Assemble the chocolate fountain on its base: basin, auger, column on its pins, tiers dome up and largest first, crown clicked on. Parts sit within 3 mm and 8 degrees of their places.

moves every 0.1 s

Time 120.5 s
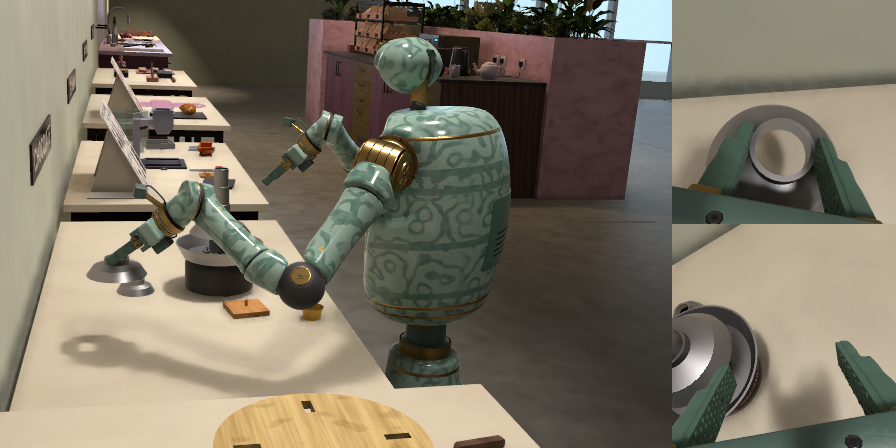C513 R460603811430570513518500598083e533603854 L391620678422562509512500599049e490619639

L516465542501507500500
L517465542501507500500
L517466541500507500500e477494516
L516466541500507500500
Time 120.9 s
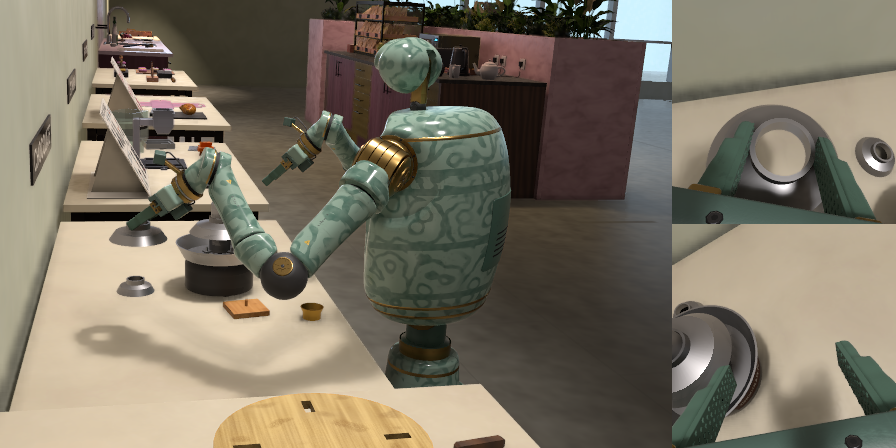C513 R460603811430570513518500598083e533604854 L399605695423562517521500598049e482616644

L516466542501507500500
L517467543501507500500
L518468543500507500500
L518469544500507500500
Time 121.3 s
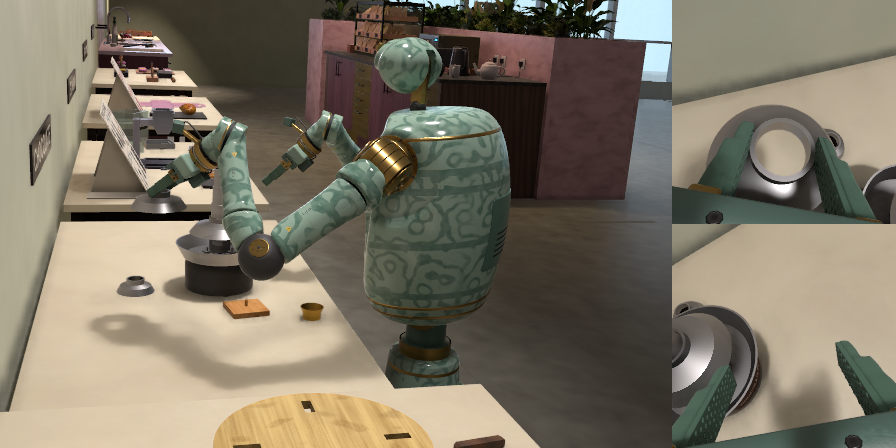C513 R460603811430570513518500598083e533603854 L406591714425562524531500595049e470610653

L518471545501507500500e475483531
L519473545501507500500e478483533
L519475545500508500500e479480533
L520477546500508500500e481479533
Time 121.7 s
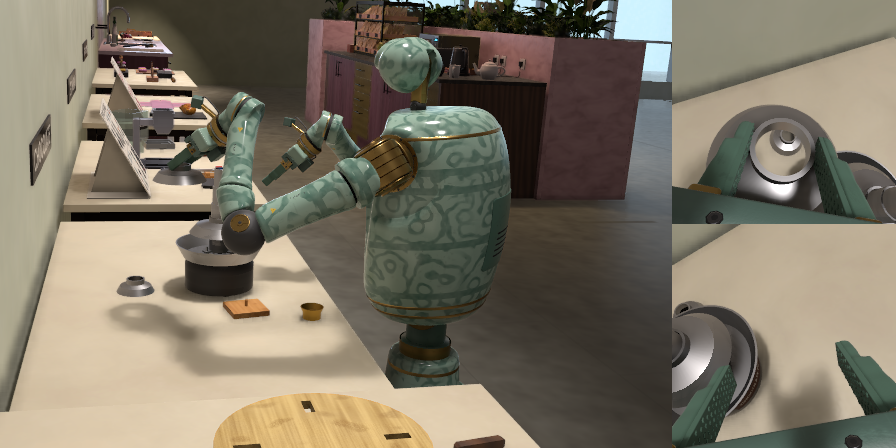C513 R460603811430570513518500598083e533603854 L414579734428562532541500591049e459602667

L520480548501508500500e484480535
L520483549501507500500e488482536
L521488549500507500500e492486538
L522492550500508500500e496491539
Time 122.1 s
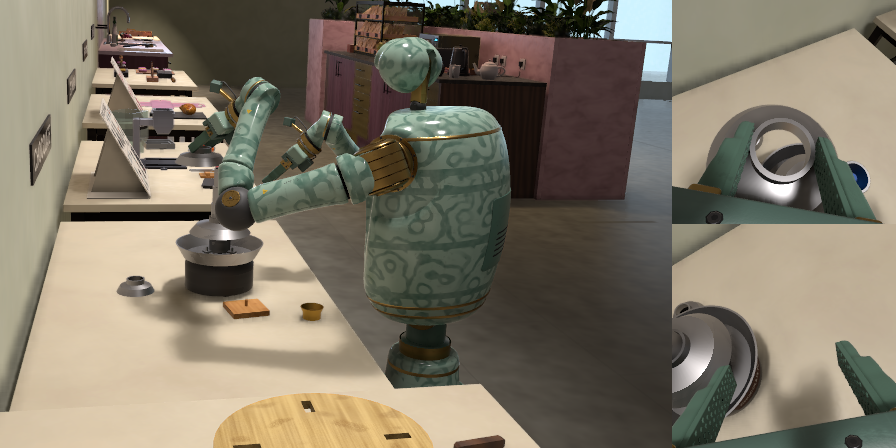C513 R460603811430570513518500598083e533603854 L423573756432562540551500586049e454593683

L521500548501508500500e501499538
L520506544501507500500e505505534
L515514533
L510520520500503500500
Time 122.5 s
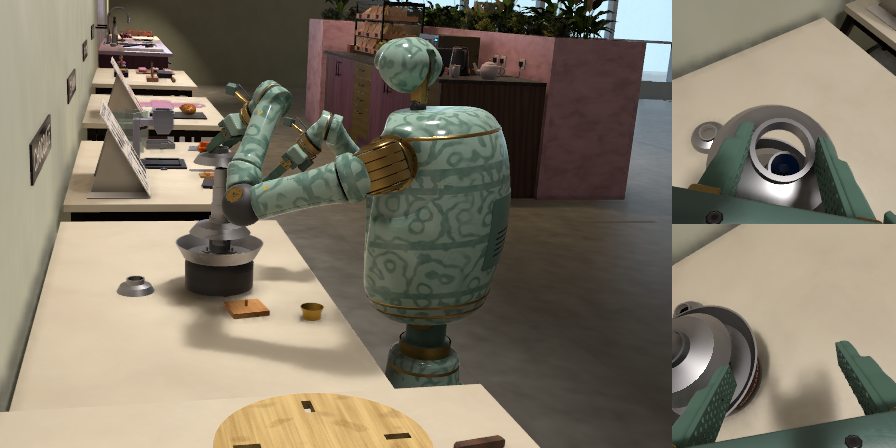C513 R460603811430570513518500598083e533603854 L431577773436562545558500582049e455595698

L505520509
L502515503
L501508500
hold
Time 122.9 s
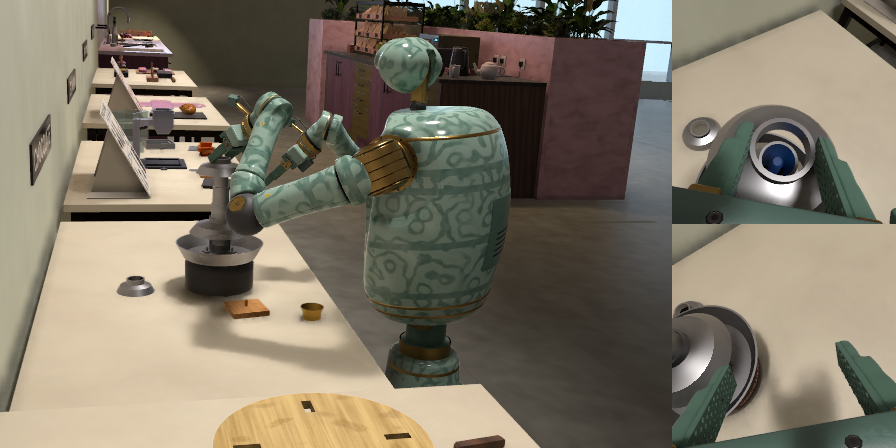C513 R460603811430570513518500598083e533603854 L431583774437562546559500581049e457600698

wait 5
L501498499
hold
hold
hold
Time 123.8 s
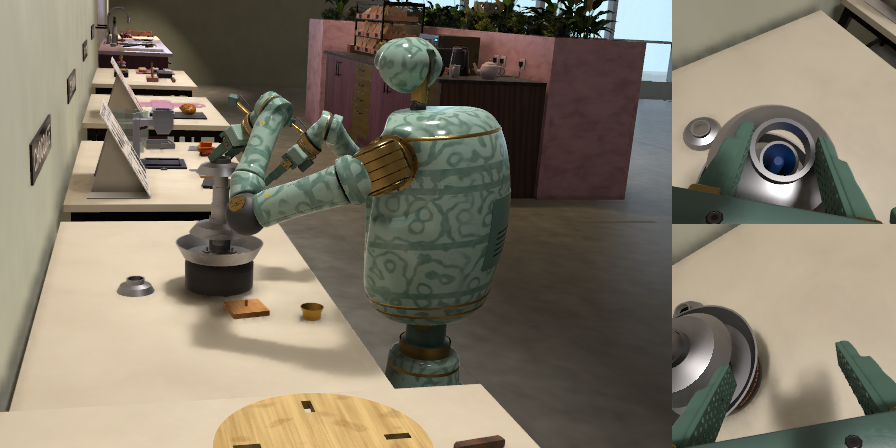C513 R460603811430570513518500598083e533603854 L431583774436562546559500581049e457600698

L502505500500500501500
L503512500
L502520500500500501500
L501527499
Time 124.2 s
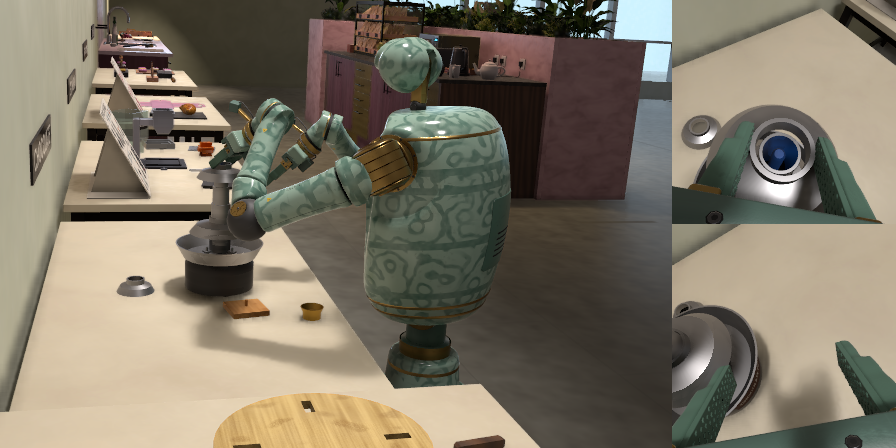C513 R460603811430570513518500598083e533603854 L432588774436561546559501581049e459603696

L501524499
L501516500
L501507500
hold
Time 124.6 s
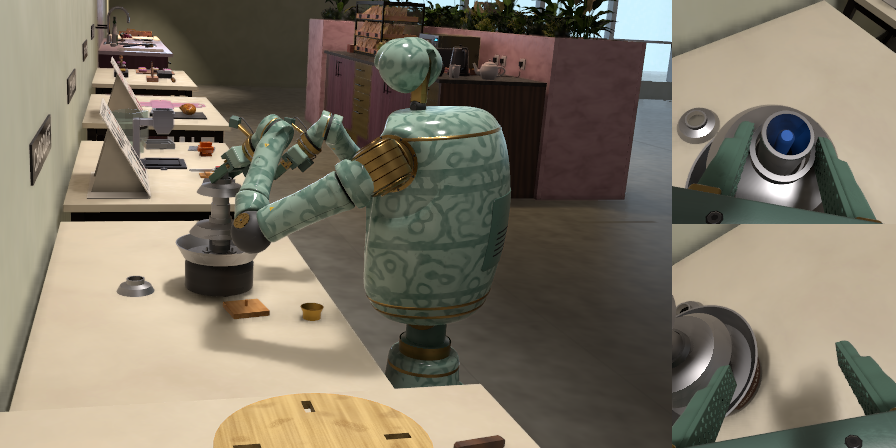C513 R460603811430570513518500598083e533603854 L432596774436561546559501581049e461608693

hold
L500501499
L500503499
L500504500
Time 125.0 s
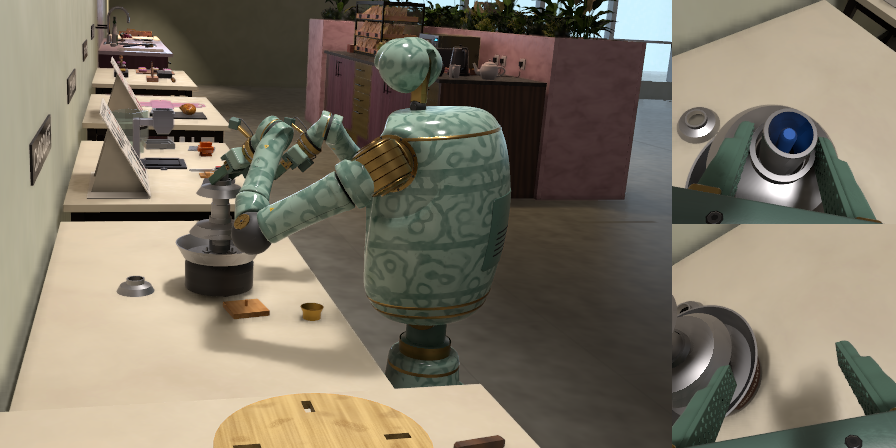C513 R460603811430570513518500598083e533603854 L432597774436561546559501581049e461609692

L501504500
L501504500
L501504499
L500505499
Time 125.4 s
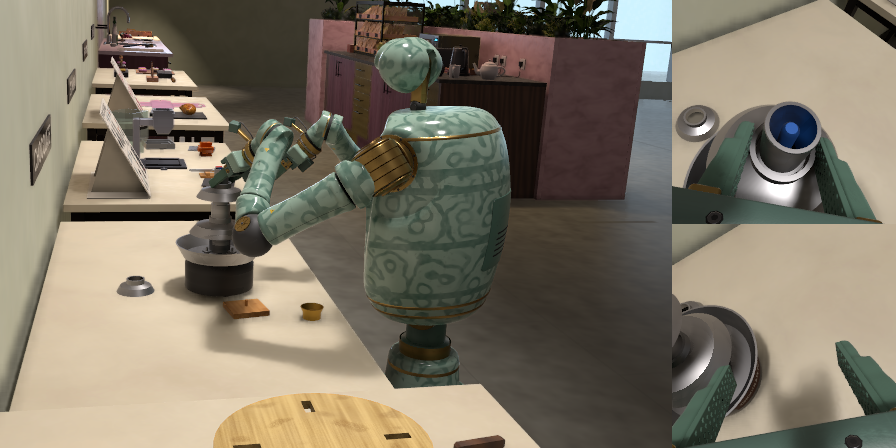C513 R460603811430570513518500598083e533603854 L432599774436561546559501581049e462610692

L500504500
L501504500
L501504500
L501504500
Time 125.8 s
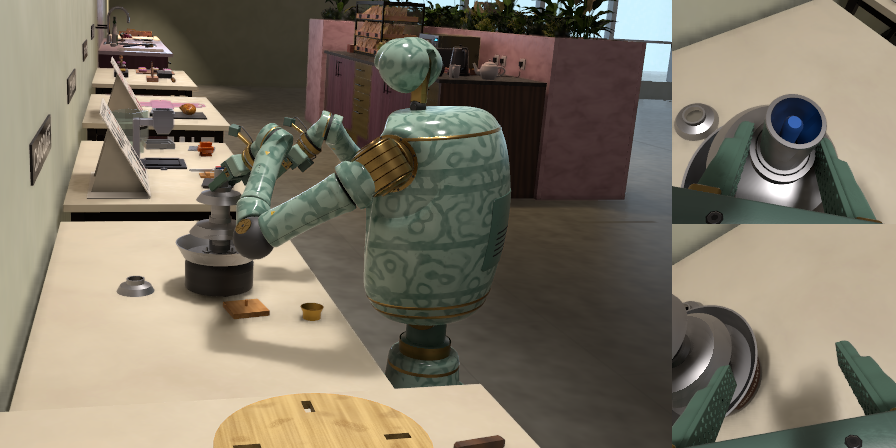C513 R460603811430570513518500598083e533603854 L432601774436561546559501581049e462611691

L501505499
L501505499
L500504500
L500504500
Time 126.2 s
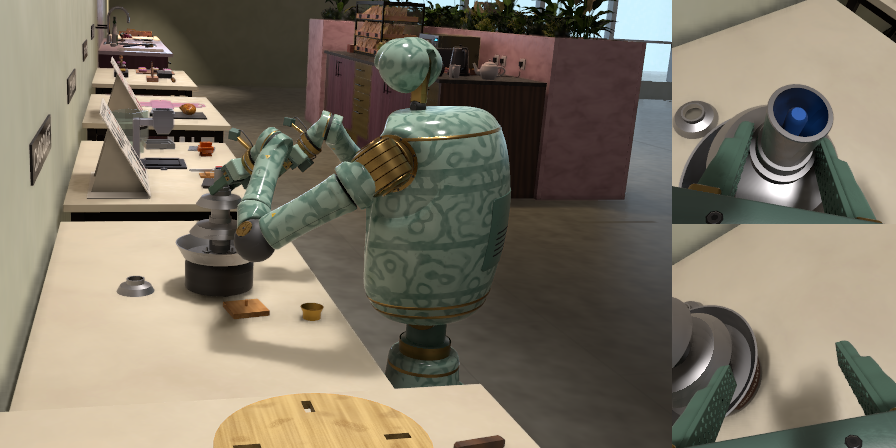C513 R460603811430570513518500598083e533603854 L432603774436561546559501581049e463612690

L501504499
L501504499
L501504500
L501504500
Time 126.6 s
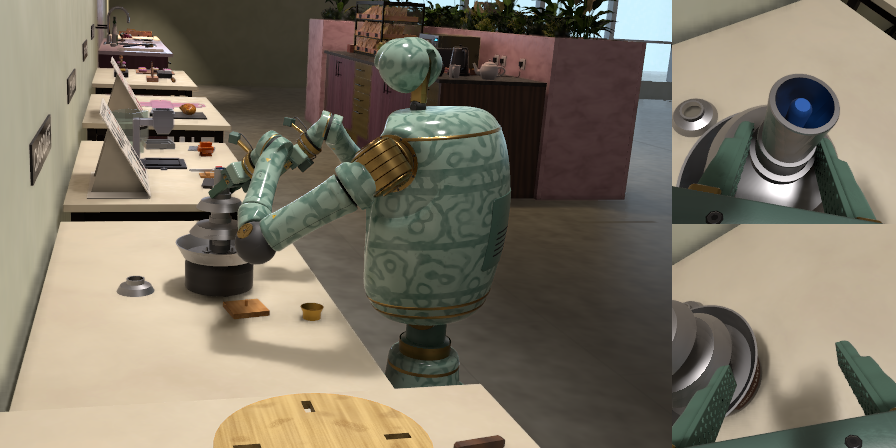C513 R460603811430570513518500598083e533603854 L432606774436561546559501581049e464613689

L500504500
L500505499
L501504499
L501503500
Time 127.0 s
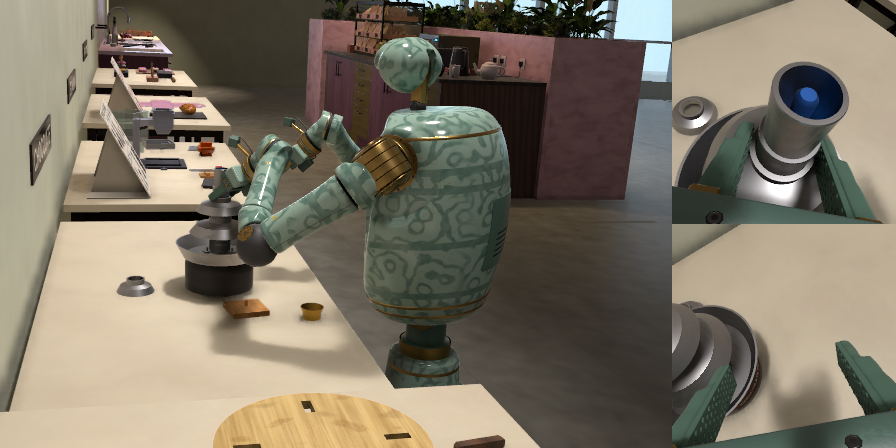C513 R460603811430570513518500598083e533603854 L432608774436561546559501581049e464614688

L501503500
hold
hold
L500500500500500500527
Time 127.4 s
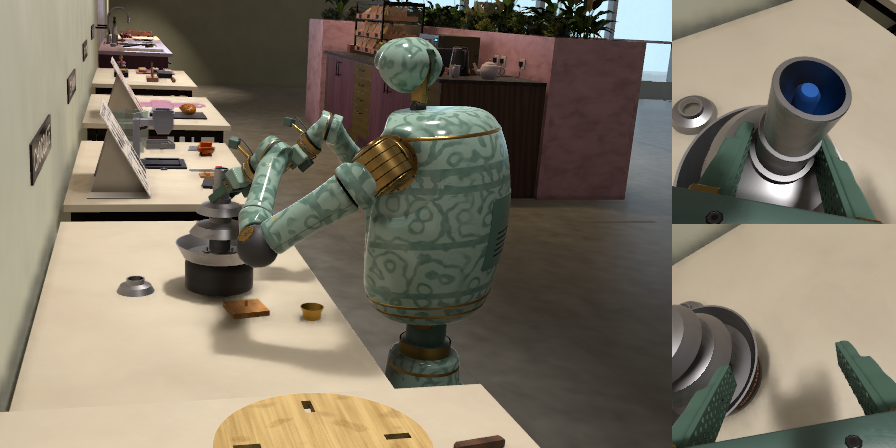C513 R460603811430570513518500598083e533603854 L432608774436561546559501581049e465614688

hold
L501499500
L502498499
L504495497
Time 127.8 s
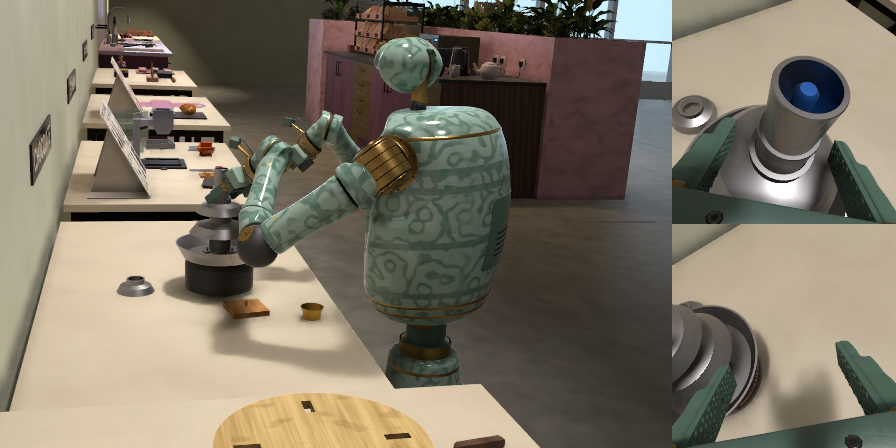C513 R460603811430570513518500598083e533603854 L432608774436561546559501581076e465614688

L508492494
L516485489
L522479483
L523475478500501500500
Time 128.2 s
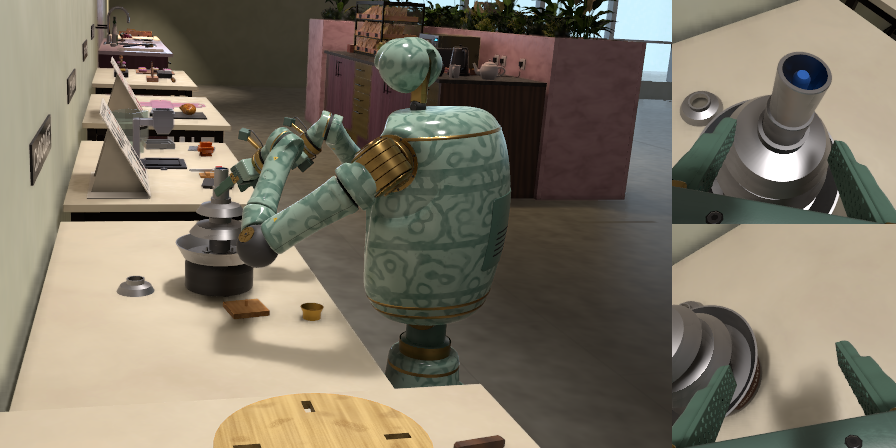C513 R460603811430570513518500598083e533603854 L440601768436561547559500581076e465614688

L519475474500503500500
L506477470500504500500
L491480468499505499500
L475486471499505499500
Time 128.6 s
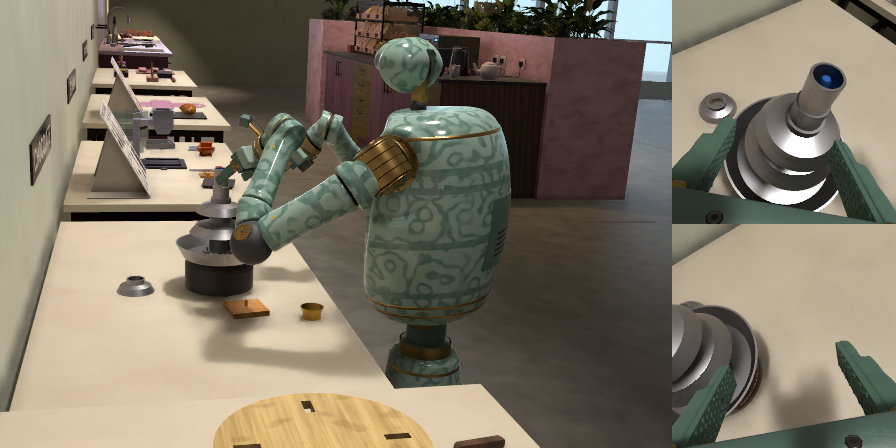C513 R460603811430570513518500598083e533604854 L440591755439561551564500577076e462611680

L462493476500505500497e506504476
L456504481500505500500e512513484
L456514486500505500500
L460524491500504501500
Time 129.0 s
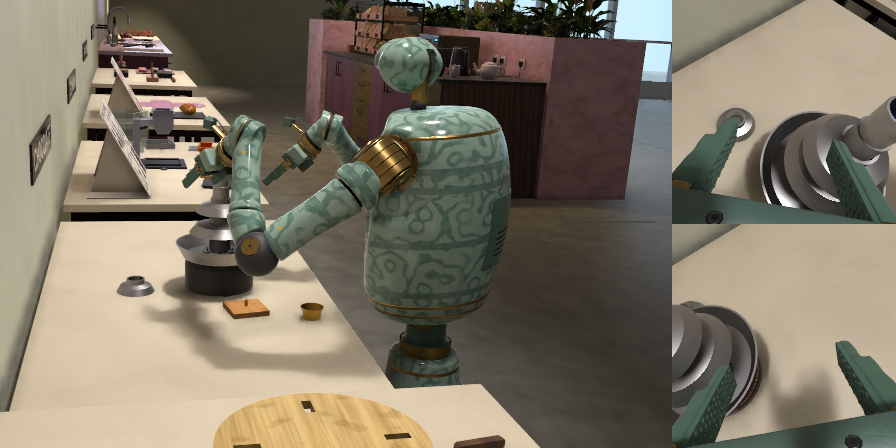C513 R460603811430570513518500598083e533603854 L421595748444562555570500571073e466614672

L464532494500504501500
L468538497500505501500
L471541499500505500500e515517500
L473543500500504500500
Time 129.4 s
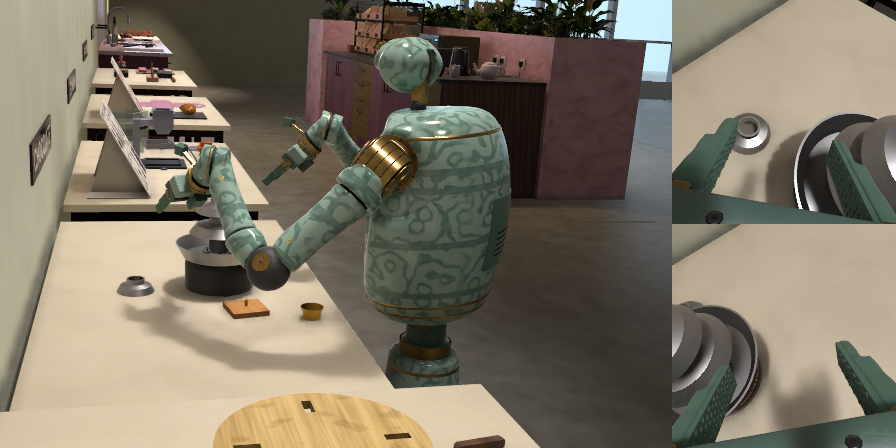C513 R460603811430570513518500598083e533603854 L407612747449562559575500566073e472621670

L475545502500504500497
L477546503500504501497
L479546503500504501500
L480546503500504500500
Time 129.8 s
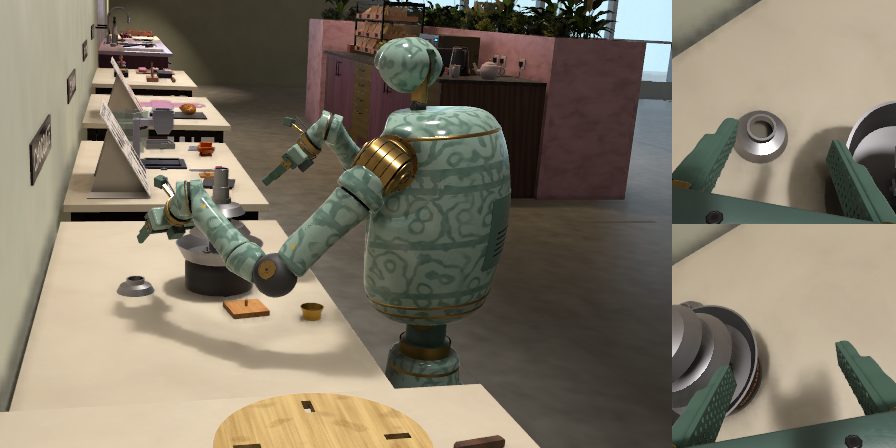C513 R460603811430570513518500598083e533603854 L396631748452561563579500561073e476625672

L481546504500504500500
L483543504500503500500
L486537504500503500500e499502514
L491526503e499501513
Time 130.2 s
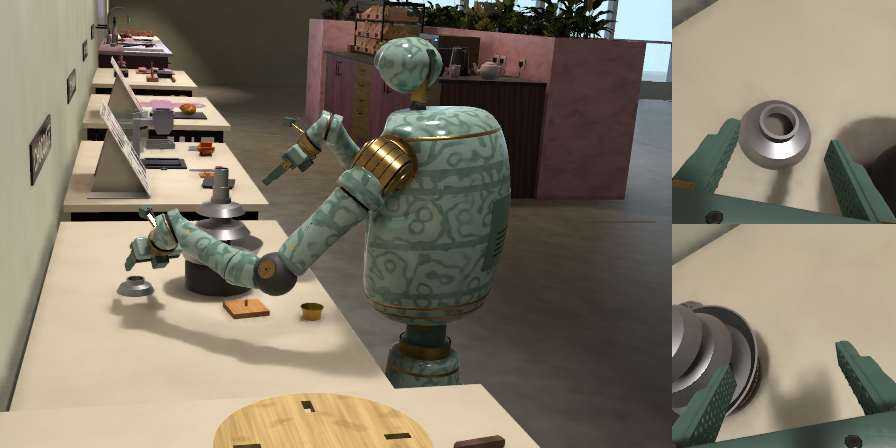C513 R460603811430570513518500598083e533603854 L389649749456561565582500557070e476626676

L495516502499501500500
L499507502
L501502501500500500500
hold
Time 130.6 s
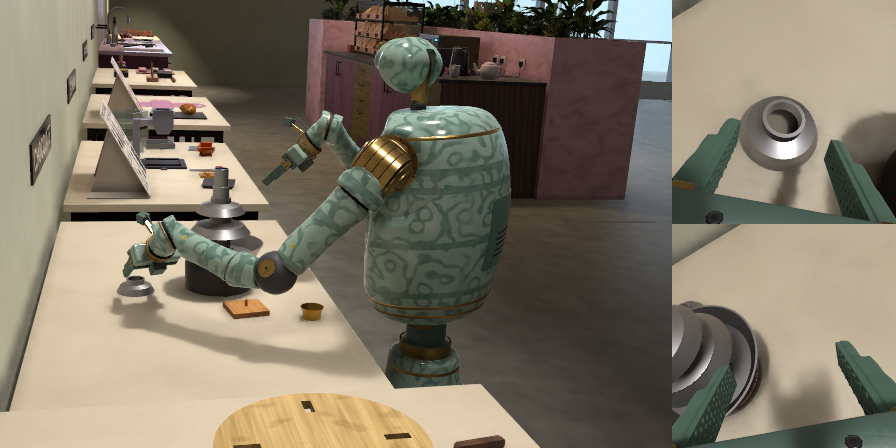C513 R460603811430570513518500598083e533603854 L388651750456561565583500556070e475626678

hold
L498502503
L496505507
L493508511
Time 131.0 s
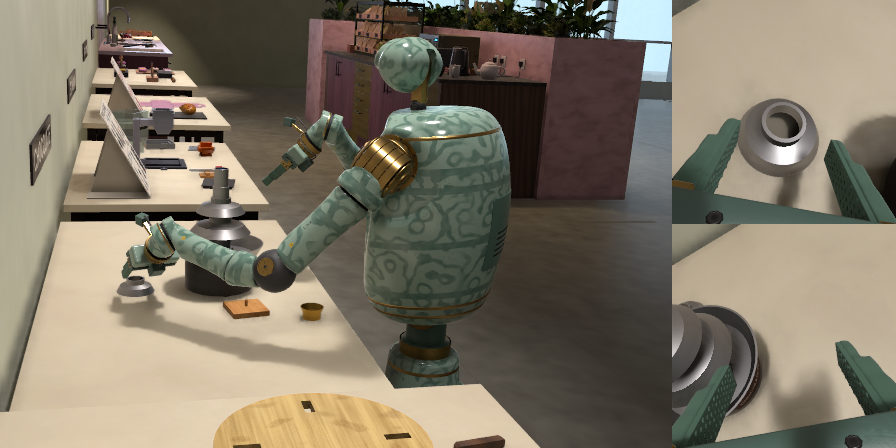C513 R460603811430570513518500598083e533603854 L386653752456562565583500556070e475625680

L492510513
L491511513
L492511512
L494509510
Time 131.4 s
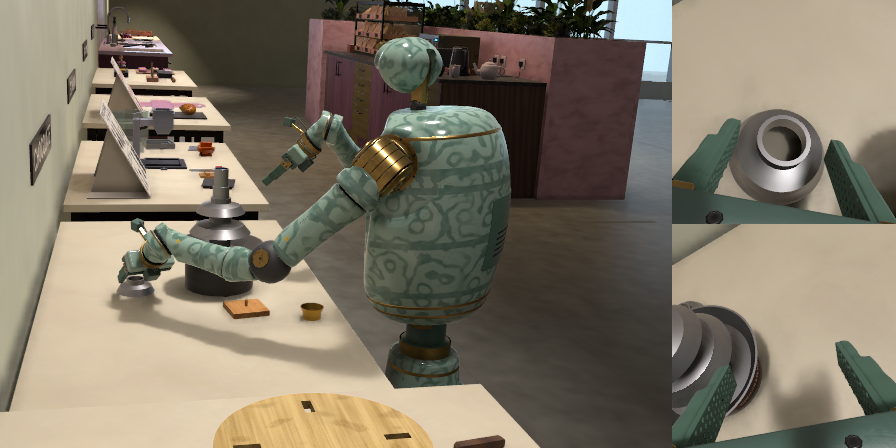C513 R460603811430570513518500598083e533603854 L383658758456561566583500556070e472623687

L496506507
L498503503
hold
hold
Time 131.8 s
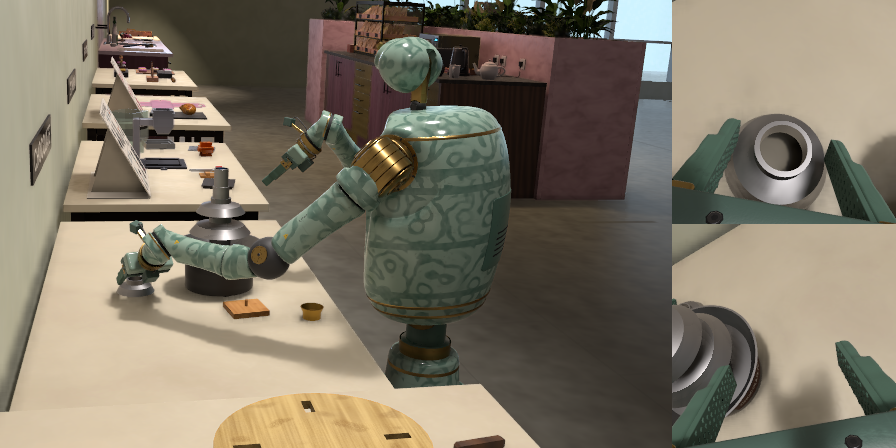C513 R460603811430570513518500598083e533603854 L382659759456561565583500556070e471621690

L501499500500500500466
hold
hold
hold
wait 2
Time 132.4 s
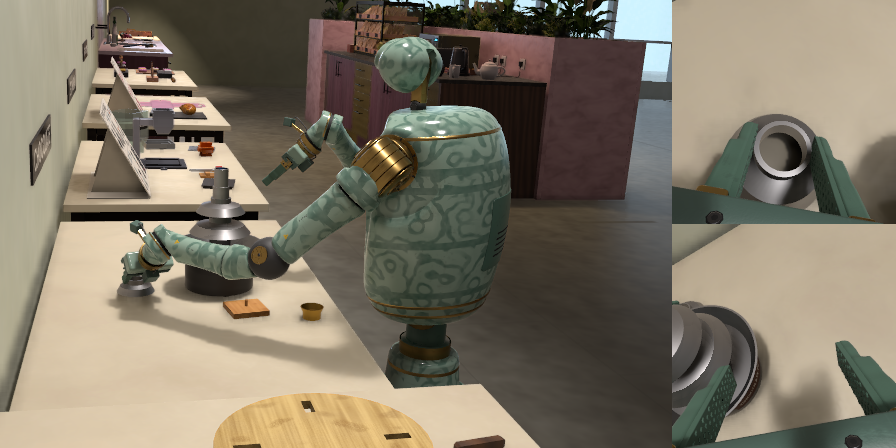C513 R460603811430570513518500598083e533603854 L382659759456561565583500556044e471622690

L500494499500500500490
L500487500
L501475501
L504464501500499500500
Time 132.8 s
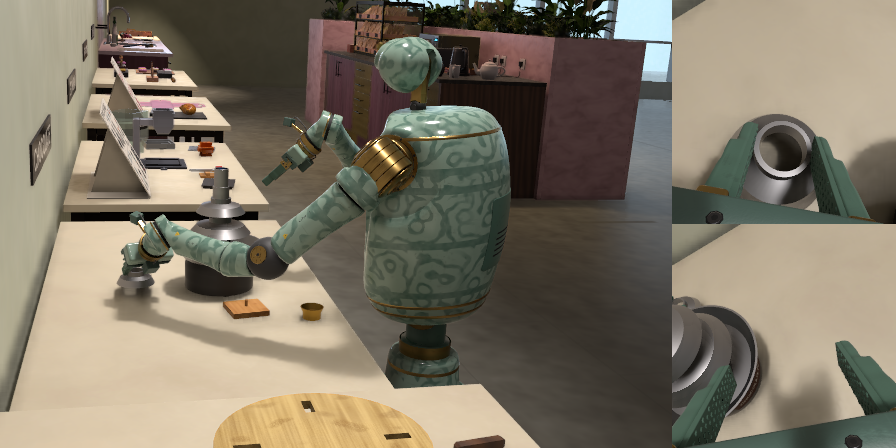C513 R460603811430570513518500598083e533603854 L382652759456562565583500556043e470621689

L508456502500498500500
L510452504500497500500
L512450505501497500500
L514450505501496500500
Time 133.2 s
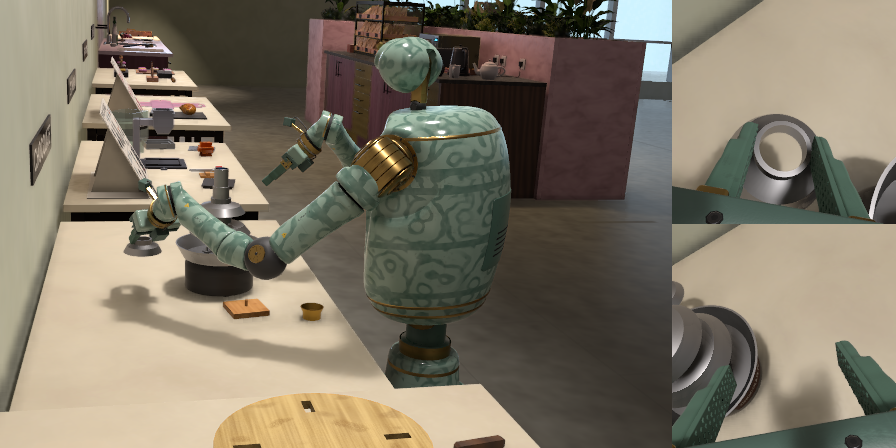C513 R460603811430570513518500598083e533603854 L387631760452561563580500560043e469620686

L515451505500496500500
L515451506500496500500
L516451506500496500500e492491509
L518452507500496500500
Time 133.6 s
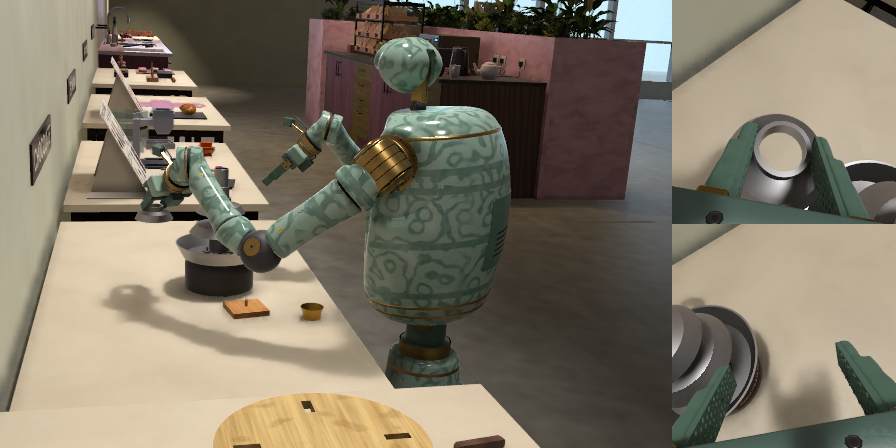C513 R460603811430570513518500598083e533604854 L394610762448561559575500566043e467617687

L519452507500495500500
L520452507500495500500
L522453508500495499500
L524455509500495499500
